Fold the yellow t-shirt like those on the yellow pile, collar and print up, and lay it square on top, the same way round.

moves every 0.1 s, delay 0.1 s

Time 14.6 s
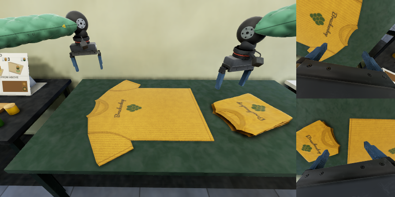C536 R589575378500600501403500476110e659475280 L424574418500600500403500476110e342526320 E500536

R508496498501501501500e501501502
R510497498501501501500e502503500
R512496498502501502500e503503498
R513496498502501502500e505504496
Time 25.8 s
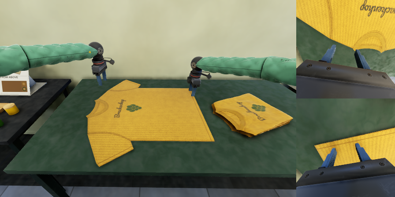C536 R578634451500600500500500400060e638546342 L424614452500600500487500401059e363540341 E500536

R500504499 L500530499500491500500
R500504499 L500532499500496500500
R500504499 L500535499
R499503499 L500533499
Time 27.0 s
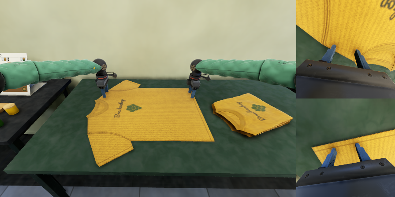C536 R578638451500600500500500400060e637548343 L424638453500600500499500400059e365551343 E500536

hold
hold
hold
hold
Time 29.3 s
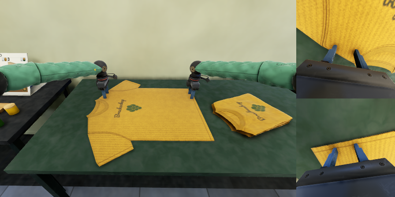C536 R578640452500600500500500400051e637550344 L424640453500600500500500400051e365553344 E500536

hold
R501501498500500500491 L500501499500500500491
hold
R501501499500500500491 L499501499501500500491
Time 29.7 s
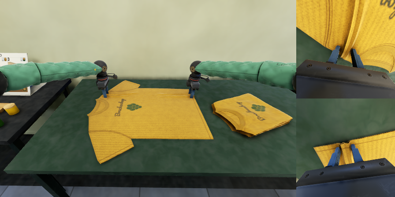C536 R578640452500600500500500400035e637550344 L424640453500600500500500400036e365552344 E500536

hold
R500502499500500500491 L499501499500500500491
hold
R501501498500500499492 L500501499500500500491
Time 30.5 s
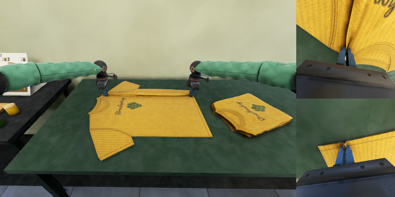C536 R577640452500600500500500400006e637550344 L424640453500600500500500400006e365553344 E500536

hold
R501501499500500500497
hold
hold
hold
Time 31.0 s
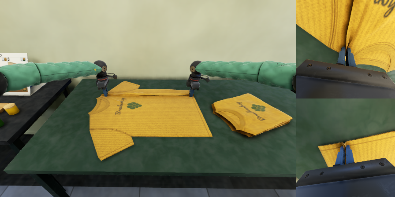C536 R577640452500600500500500400005e637550344 L424640453501600500500500400005e365553344 E500536

hold
hold
R501502498
hold
hold
R501501499
hold
hold
R500502499
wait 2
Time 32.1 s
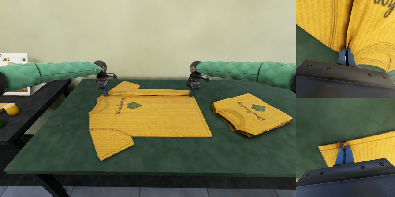C536 R577640452500600500500500400005e637550344 L424640453501600500500500400005e365553344 E500536

hold
R501496497 L499496497
R501490495 L499490495
R501485494 L498484494
R501481492 L498480493
R502480490 L498480491
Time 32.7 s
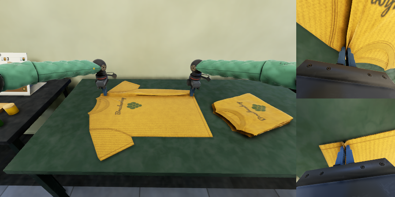C537 R577637450500600500500500400005e639548341 L424637451500600500500500400005e363551342 E500536

R502480489 L499481490
R501481489e499494500 L499481489
R501480487e499493501 L499480486
R501479484e502493498 L499479484
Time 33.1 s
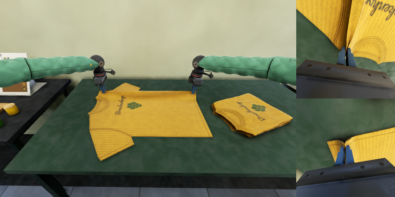C536 R578629446500600500500500400005e643545339 L423629448500600500500500400005e360547339 E500536

R500479481 L499478482
R500479479 L500478480
R501478479 L499479479
R500478479 L499478478
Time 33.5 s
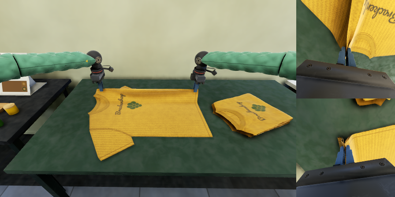C536 R578621439500600501500501400005e648540334 L423621440500600500500500400005e354543335 E500536

R500478477 L500478476e494492494
R500477477 L500478476e494491493
R501477477 L500477477
R500477477e504491494 L499477477
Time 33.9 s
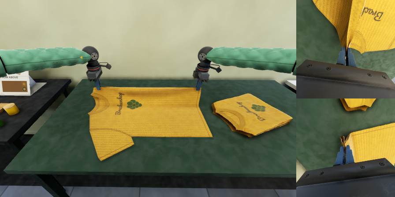C536 R578612430500600501500501400005e654536328 L423612431500600500500500400005e348538329 E500535

R500475478 L500476478
R500476479 L499477479
R501478479 L499476479
R501477480 L500477480
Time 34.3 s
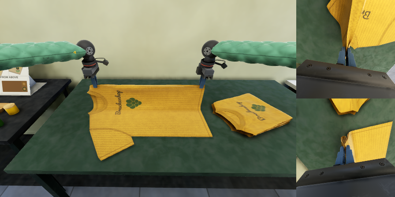C536 R578602421500600501500501400005e659531322 L423602422500600500500500400005e343534323 E500536

R500477480 L500478480
R500478480 L500478480
R500480481e502493496 L499479481e498491495
R500480482 L500480482e498493496
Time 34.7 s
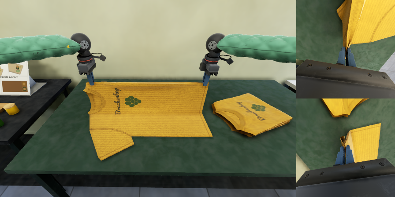C536 R578593413500600501500501400005e663529317 L423593414500600500500500400005e339531318 E500536

R500480483 L500480483e498494496
R500482484 L500482483
R500484485 L500483485
R500484486 L500485486
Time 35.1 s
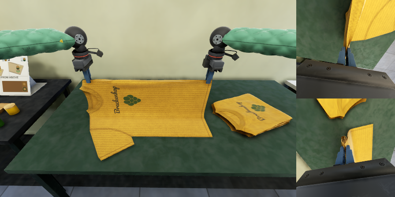C536 R578586406500600500500500400005e665526313 L423586407501600500500500400005e336528314 E500536

R500485487 L500485487
R500487489 L500487488
R500489490 L499489490
R500493493 L499493494
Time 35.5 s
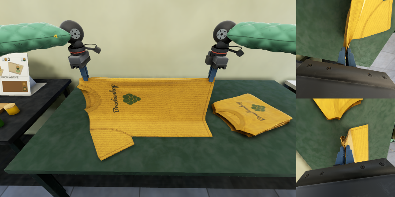C536 R578580401500600500500500400005e668524310 L423580402500600500500500400005e334526311 E500536

hold
hold
L500499499
hold
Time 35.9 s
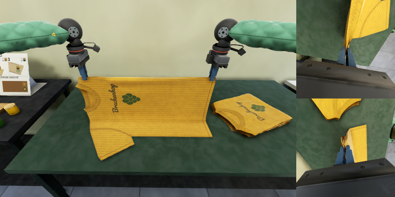C536 R578579400500600500500500400005e668524309 L423579401500600500500500400005e334526310 E500536

hold
hold
hold
hold
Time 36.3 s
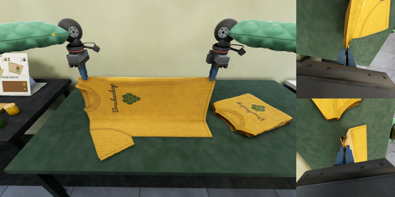C536 R578579399500600500500500400005e668524309 L423579401500600500500500400005e334526310 E500536

hold
hold
hold
hold
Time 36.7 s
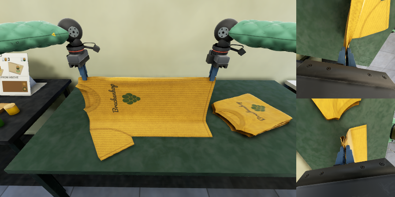C536 R578579399500600500500500400005e668524309 L423579401500600500500500400005e334526310 E500536

hold
hold
hold
hold
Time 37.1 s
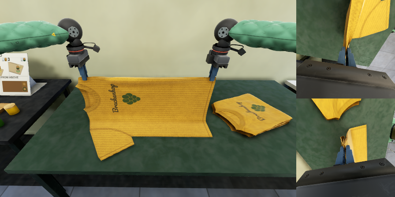C536 R578579399500600500500500400005e668524309 L423579401500600500500500400005e334526310 E500536

hold
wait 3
R501505501 L500505501
R501512503 L500512503
R500516505e493504511 L500516505
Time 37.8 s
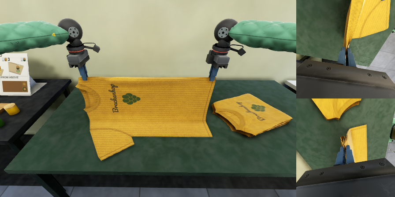C536 R578579400500600500500500400005e668525309 L423580401500600500500500400005e334527310 E500536

R500516506 L500515506
R500514508499500500500 L499514508
R500514510 L499514510
R500513513 L500514513499500501500
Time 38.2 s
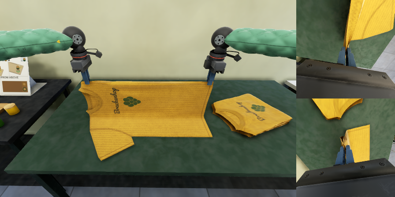C536 R578587403500600499500499400005e667527312 L423587404500600500500500400005e335529312 E500536

R500514516499500500500 L500514516
R500514518 L500515518499500500500e515504519
R500515518499501499500 L500515518499500500500
R501515517499501499500e484506520 L500514518499500500500
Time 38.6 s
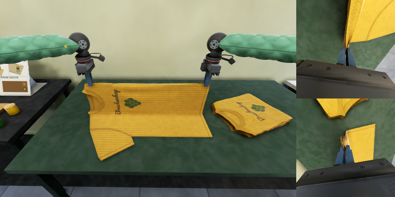C536 R578594410499600498500498400005e663529317 L423594411500600498500498400005e338531317 E500536

R500515516498500500500e484505519 L500515517498500500500
R501516516498500500500e483506520 L500516516498500500500
R500517517497500500500 L500517516497500500500
R500517516497500500500 L499516516497500500500
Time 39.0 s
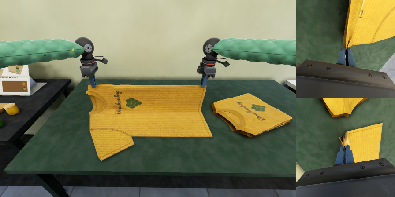C536 R578601418500600495500495400005e659531322 L423601419500600495500495400005e343533323 E500536

R500518516497500500500 L500518516497500500500
R500517516497500500500 L500517516497500500500
R501516516497500500500 L500517516497500500500
R500516515497500500500 L500516515497500501500
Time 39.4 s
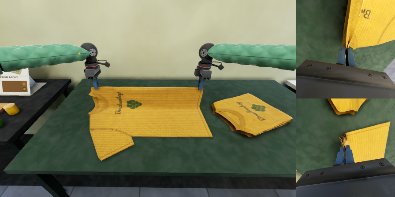C536 R578609425500599489500489401005e653534329 L423609426500599490500490401005e348537329 E500536

R500516515497500500500 L500515515497500501500
R500515515496500500500e475511523 L500515515496500500500
R501514515495500500500 L500514515495500500500
R500513514495500499500 L499513514495500500500
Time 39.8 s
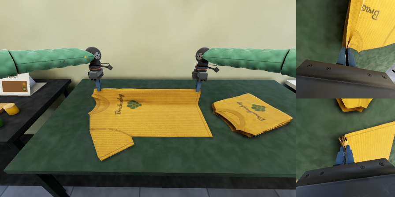C536 R578617432499599484500484401005e647538335 L423617433500599484500484401005e355541335 E500536

R500514513495500499500 L499513514495500500500
R500512513495500500500 L500512514495500500500
R501511513495500500500 L501512513495500501500
R501511513495500500500 L500511513495500501500
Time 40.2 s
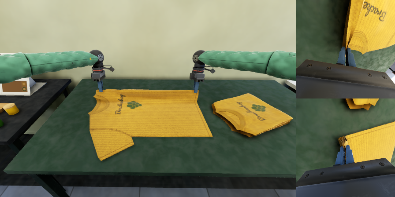C536 R578623438500597476500476403005e639543341 L423623440500597476500476403004e363545342 E500536

R500510513495500500500 L500510512495500500500e532513520
R500510512495500499500 L499509512495500500500
R499508512496500499500e466514520 L500507512496501500500
R500507511496500500500 L500507511496501500500
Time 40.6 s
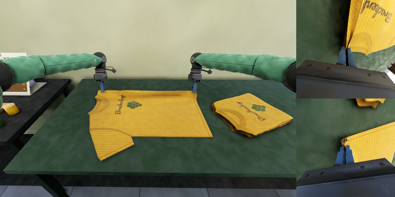C536 R578628444500595468500468405005e630547347 L423628446500595469500469405004e372549348 E500536

R500506511496500500500 L500507511496500501500
R500506511495500500500 L500507511495500501500
R500506510496500499500 L500506511496500500500
R500506509496500499500 L500505510496500500500
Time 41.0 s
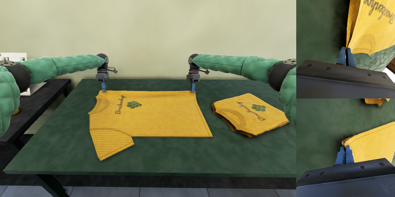C536 R578632450499593462500462407005e621551352 L423632451500593462500462407004e382553353 E500536

R500504509497500499500 L500505508497500501500
R500503509497500500500 L500504508497500501500
R500503507497500500500 L499502508497500500500
R501503506497500500500 L500503506497500500500
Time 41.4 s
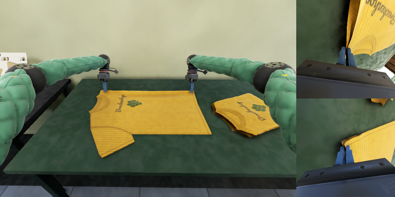C537 R578634454500590457500457410005e611556356 L423634456500590457500457410004e392557357 E500536

R500502505497500500500 L500503504497500501500
R500501502
L501498499
hold
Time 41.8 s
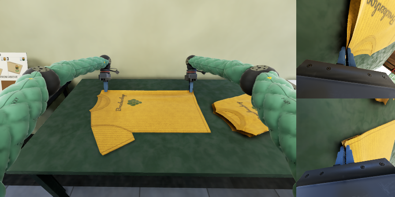C537 R578636457499589453500453411005e604559359 L423636458500589454500454411004e400560359 E500536

R500497497
hold
hold
hold
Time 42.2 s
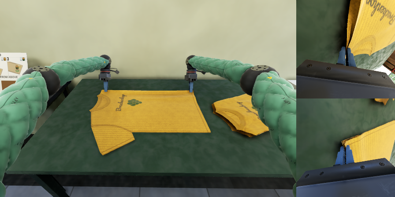C537 R578636457500589454500454411005e604559359 L423636458500589454500454411004e400560360 E500536

hold
L499498497
hold
hold
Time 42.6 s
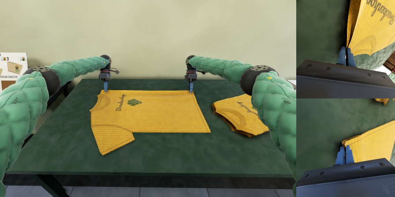C537 R578636457500589454500454411005e604559359 L423636458499589454500454411004e400560360 E500536

hold
R500499498500500500525 L500499497500500499526
hold
hold
L500498498
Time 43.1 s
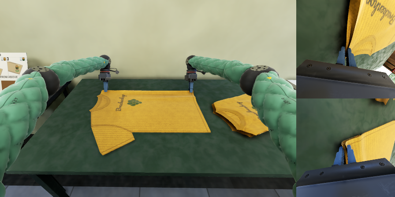C537 R578636457499589454500454411022e604559359 L423636458500589454500454411017e400560359 E500536

hold
hold
hold
hold
R500497499 L499497498
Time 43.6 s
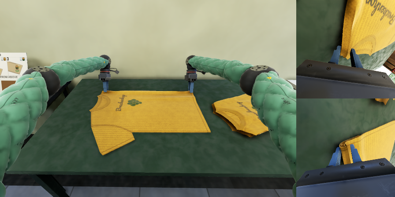C537 R578636457499589454500454411030e604559359 L423636458500589454500454411030e400560360 E500536

R500493502502500500500 L500493501502500501500
R500488505503500500500 L500488505503500501500
R501483507504500500500 L500484507504500500500
R500482507505500499500e477499506 L500482507505500500500
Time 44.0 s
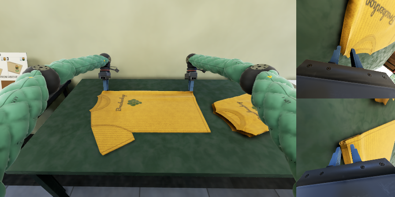C537 R578633459499590456500456410030e604558359 L423633461500590456500456410030e401559360 E500536

R500480505507500499500 L500481504507500500500
R500479502507500500500 L500480501507500500500
R501482499507500500500 L499481499507500500500
R500484498507500500500 L501484498507500500500
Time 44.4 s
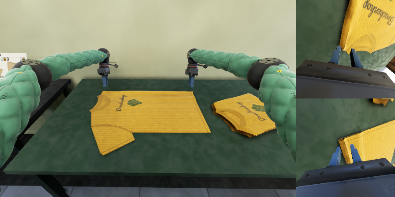C537 R578626462500594465499465406030e607552358 L423626463500594465500465406030e396554358 E500536

R501487496506500500500 L499487497506500500500
R500490496504500500500 L500489496505500500500
R500493497502500500500 L500494497
hold
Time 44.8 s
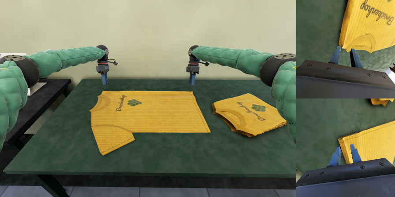C536 R578621461500596472500472404030e615547355 L423621462499596473500473404030e388549355 E500536

hold
hold
hold
R500498498
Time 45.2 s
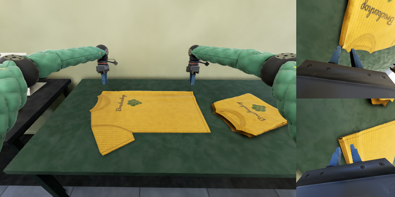C537 R578621461500596472500472404030e615547354 L423621462500596472500472404030e388548355 E500536

R500498498 L500497497
R500498498 L500497497
hold
R500498498
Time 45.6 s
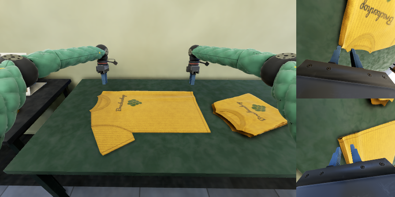C537 R578621461500596472500472404030e615547354 L423621462500596473500473404030e387548355 E500536

hold
R500498498500500500525 L500498498500500500525
R500497495501500500500 L500497495501500500500
R499495490503500500500 L500495490502500500500
R500493485504500500500e507498497 L500493485503500500500
R500492482504500500500e509497496 L500493481504500499500
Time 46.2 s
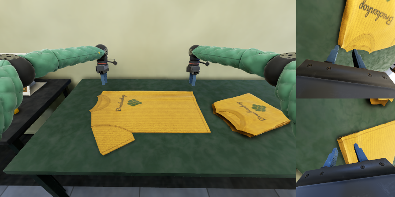C537 R578621459500596474500474404055e619545352 L423620460500596474500474404053e384547353 E500536

R500493480504500500500e513498492 L500494479505500499500
R499495477505500500500e516500492 L500494478505500500500
R499495475505500500500e518498489 L500495476505500500500e483496490
R500495473505500501500e519498488 L501496473505500500500
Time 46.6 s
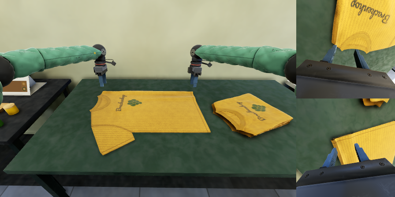C536 R578618451501598480500480402055e630540347 L423618452500598481500481402055e372543347 E500536

R500496470506500501500 L500496470506500500500
R500497468506500500500 L500497467506500500500
R499498465505500500500 L500498465505500499500
R499499464504500500500e519500485 L500500464504500499500
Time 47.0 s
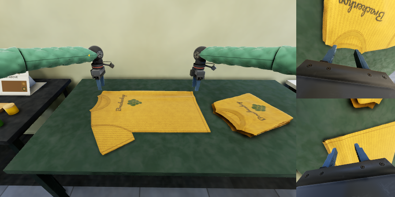C536 R578617439500599489500489401055e643537337 L423617440499599489500489401055e358539338 E500536

R500501462503500500500e519500484 L500502461503500500500
R500502461503500501500e518501484 L500503460503500500500
R500505460503500501500e518503483 L500504460503500500500
R500505461503500500500 L500505461502500500500e484502484
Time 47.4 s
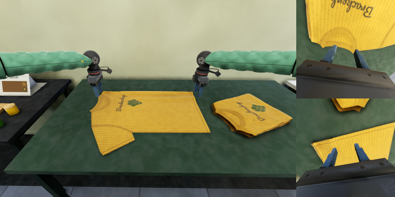C536 R578618424500600495500495400055e654536328 L424618425500600495500495400055e347539328 E500535

R500505464502500500500 L500505465502500500500
R500507467502500500500 L499507467502500500500
R500510471 L500510471502500500500
R500513473 L500513474
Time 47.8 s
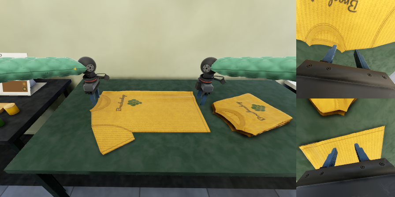C536 R577621409500600499500499400055e663537319 L423621410499600499500499400055e338539320 E500536

R500515477e505507496 L500515478
R500517481500500500500e502506499 L500517481
R500513486 L500513486
R500505493 L499505493
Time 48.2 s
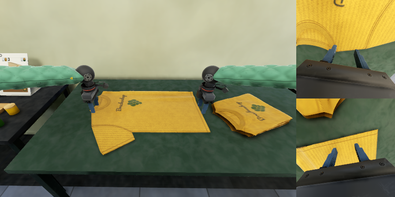C536 R577628399500600500500500400055e667539315 L424628400499600500500500400055e334542315 E500535

hold
L500499499
hold
hold
R500499500
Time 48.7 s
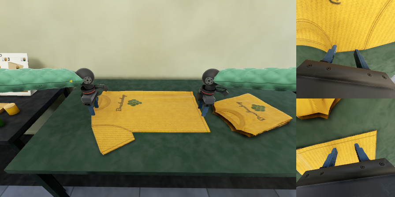C536 R577629397500600500500500400055e667540315 L424630399500600500500500400055e334543314 E500536

R500499501 L500499500
hold
hold
L500499499
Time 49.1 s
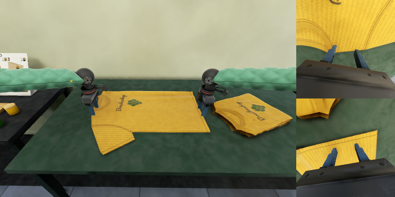C536 R577630398500600500500500400055e667540315 L424630399500600500500500400055e334543315 E500536

hold
R500500499 L500500499
R500504500 L500504499
R500509500 L500509499
R499513501 L500512499
R499514501 L501513499e506504508
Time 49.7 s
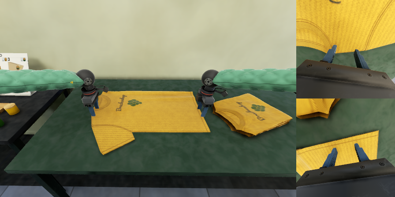C536 R577632398500600500500500400055e667541315 L424632399500600500500500400055e334544315 E500536

R499512500 L501512498
R500509500 L501509498
R500505499 L500505498
hold
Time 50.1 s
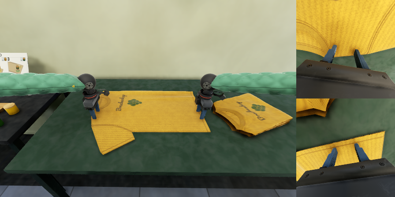C536 R577637399500600500500500400055e666543317 L424637399500600500500500400055e335545316 E500536

hold
hold
R500501499 L500501499
R500504500 L500504499
R500505499 L500505500
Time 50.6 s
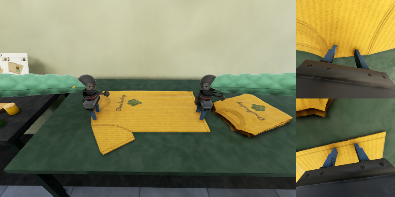C536 R577638399500600500500500400055e666544317 L424638399500600500500500400055e335545316 E500536

R499503499 L500503500
R500503499 L500502499
R500502499
hold
